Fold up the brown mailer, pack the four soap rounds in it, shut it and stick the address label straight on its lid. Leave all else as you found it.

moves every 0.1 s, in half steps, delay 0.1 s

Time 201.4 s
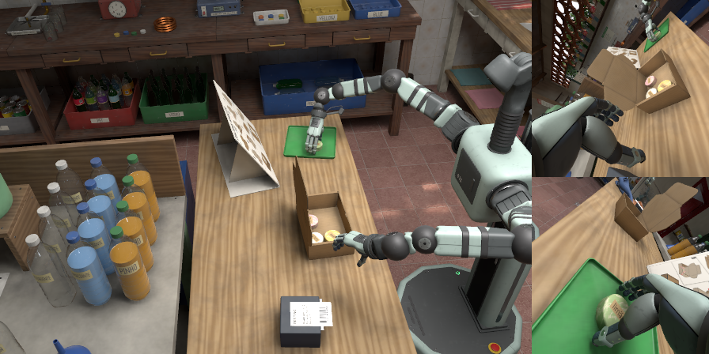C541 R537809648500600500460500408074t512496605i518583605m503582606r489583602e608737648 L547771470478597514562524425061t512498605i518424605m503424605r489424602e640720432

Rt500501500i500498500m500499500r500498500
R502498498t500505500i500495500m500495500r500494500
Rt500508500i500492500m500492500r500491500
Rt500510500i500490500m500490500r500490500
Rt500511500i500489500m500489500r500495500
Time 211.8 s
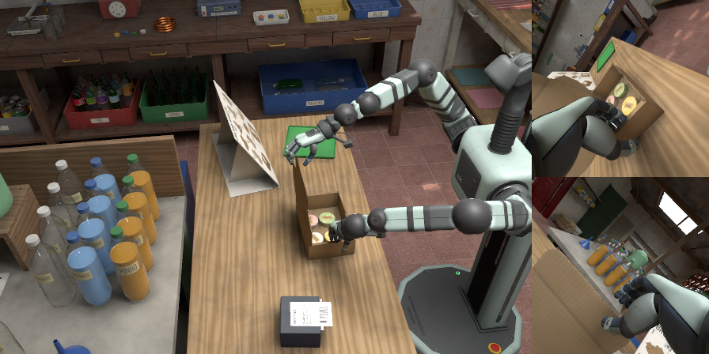C541 R513744542465593484409463480034t513516604i518563605m503563605r490564603e613698591 L544792499492600498521500402033t513483604i517438605m503437605r490436602e615719455

R504508502
hold
hold
hold
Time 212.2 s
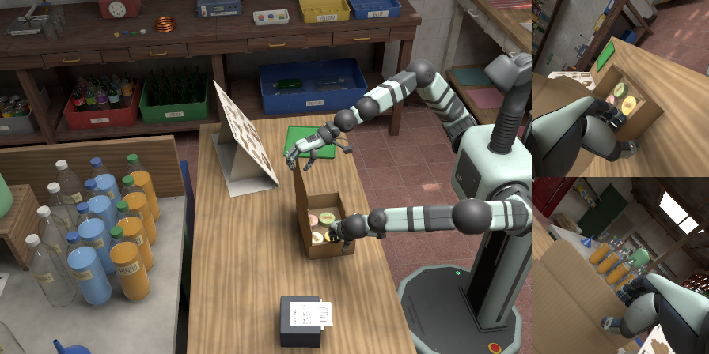C541 R513748542465593484410463479034t513516604i518563605m503563605r490564603e613698591 L544792499492600498522500402035t513485604i517437605m503437605r490436602e615719455

hold
R502500502
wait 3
R502498502 L502502500
L502508500
L502512500
L502516500
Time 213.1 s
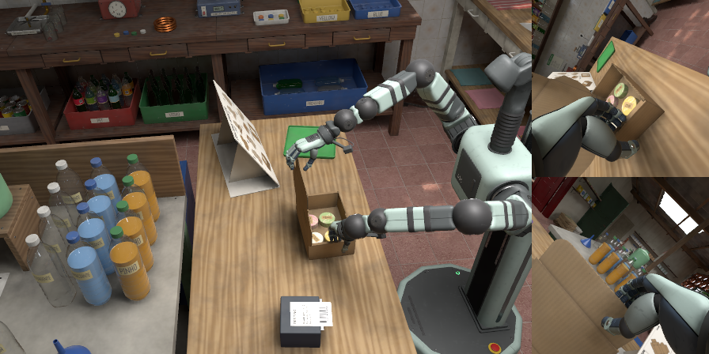C541 R513748542465593484410463479034t513516604i518563605m503563605r490564603e612698591 L544792499492600499521500402035t513485604i517438605m503437605r490436602e615719455

L502518500
L502518498i501498501
hold
L502520496
Li501496502
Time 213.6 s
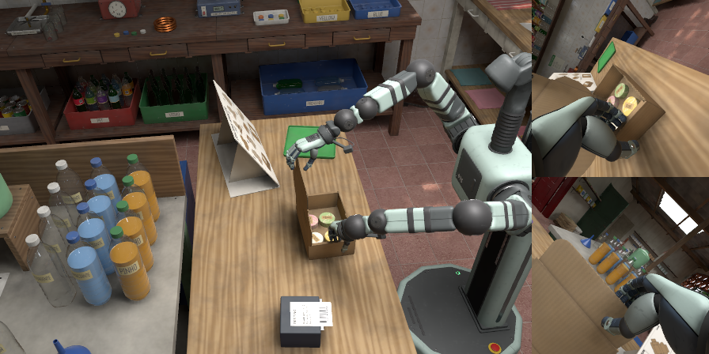C541 R513748542465592484410463479034t513516604i518563605m503563605r490564603e612698591 L544792499491600500521502402034t513485604i518439604m503437605r490436602e614720455

hold
Li500495502
hold
Li500495501
Rt500503500i500497500m500497500r500496500 Li500494501
Rt500504500i500496500m500495500r500494500
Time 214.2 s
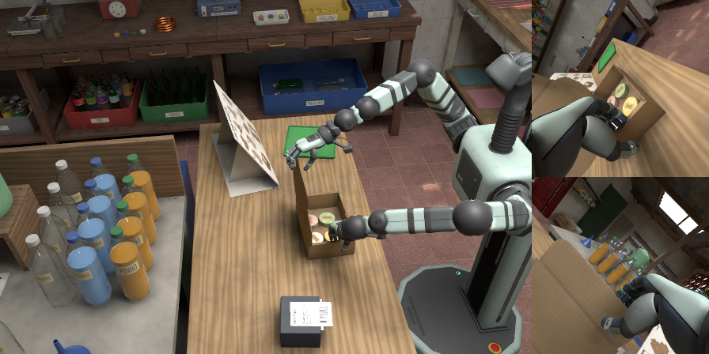C541 R513748542465592484410463479034t513516604i518563605m503563605r490564603e612698591 L544792499491600500521502402034t513485604i518439605m503437605r490436602e614720454

Rt500504500i500496500r500494500
Rt500504500i500496500m500495500r500494500
Rt500503500i500496500m500495500r500494500 L502520498i501494501
Rt500503500i500496500m500495500r500494500 Li501493501
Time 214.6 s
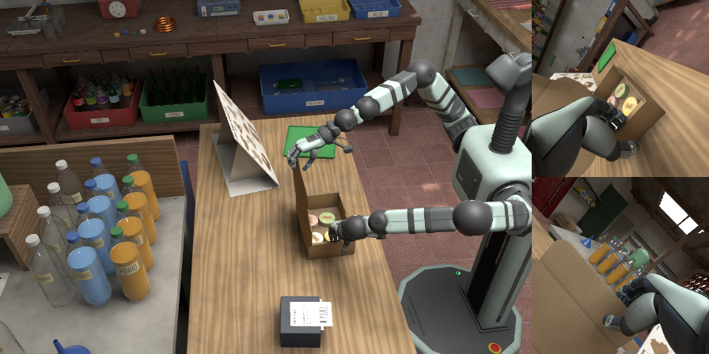C541 R513748542465592484410463479025t513520604i518558605m504558605r490557603e612699591 L544792499491600500521502402035t513485604i517438605m503437605r490436602e614720454

Rt500503500i500496500m500495500r500494500
Rt500504500i500496500m500495500r500494500
Ri500496500m500495500r500494500 L504520498
Rt500504500i500496500m500495500r500494499
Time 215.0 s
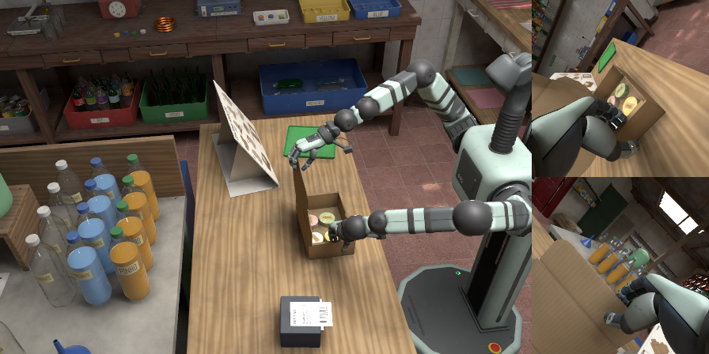C541 R513748542465593484410463479016t513524604i518553605m504551605r490549603e612699591 L544792499491600500521502402035t513485604i518438605m503437605r490436602e614720454

Rt500504500i500496500m500495500r500495499 Li500493500
Rt500504500i500495500m500495500
Rt500504500i500495500m500495500r500498500 Li500492501
Rt499504500i500495500
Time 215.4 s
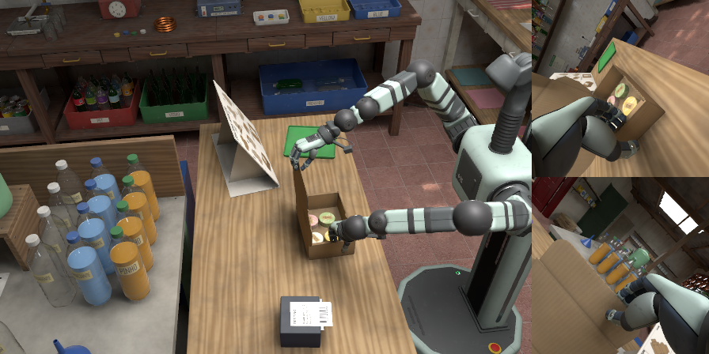C541 R513748542465593484410463479006t513528604i518548605m504545605r490543602e612698591 L544792499491600500521502402035t513485604i518437605m503437605r490436602e614720454

Rt499504500i500495500
Rt500503499i500498499r500497500
Rt501511496i499494497m500497498r500496500
Rt502518492i499491495m500495497
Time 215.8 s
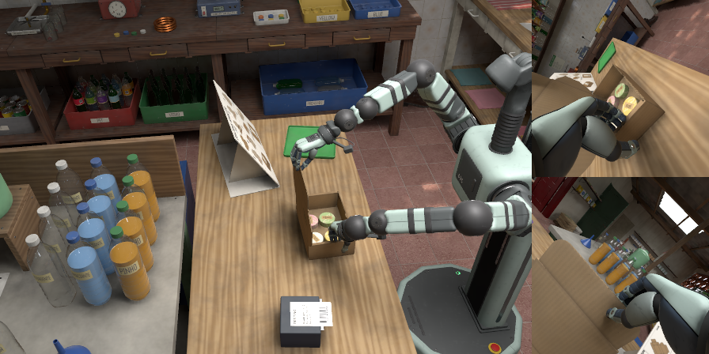C541 R513748542465592484410463479001t513530605i518545606m503543606r490542602e612698591 L544792499491600500521502402035t513485604i517437605m503437605r490436602e614720454

Rt502519492i499491496m500494497r501496498
Ri499490496r501495498
R508500503497498508500m501494497 Li501492501
R520504506494496524500
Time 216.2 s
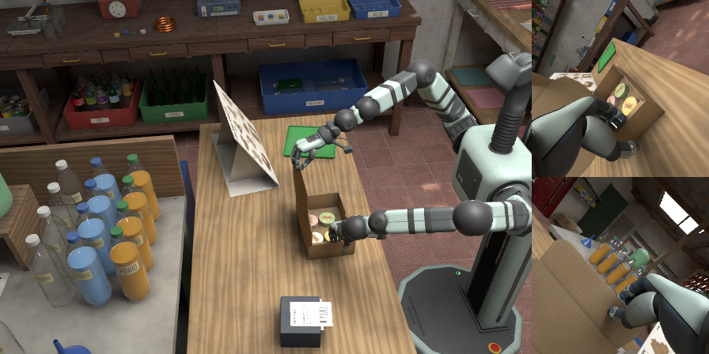C541 R514748542465592484410462479000t513532604i517544605m503542605r489541603e612699591 L544792499491600500521502402035t513485604i517437605m503437605r490436602e614720454

R531506509493494533500
R535510509491492535500e512490539
R533514509489492535500e502498538
R533518509489492535500
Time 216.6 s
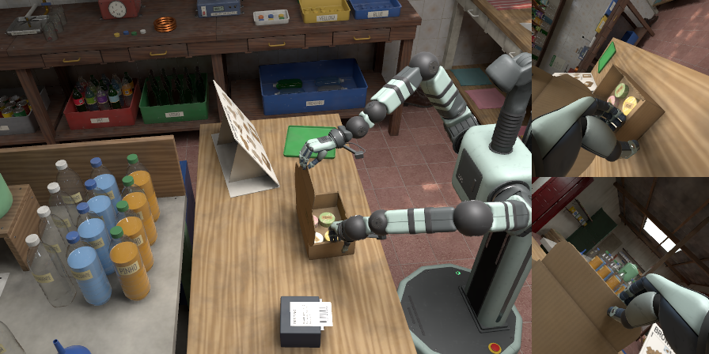C541 R519748543445580477423441477000t513532604i516544605m503542605r489540603e616695598 L544792499491600500521502402035t513485604i518436605m503437605r490436602e614720454

R531522509489490535500
R529528509489490533500
R525532508487492531500i501488495r501496498
R517538508487492529500
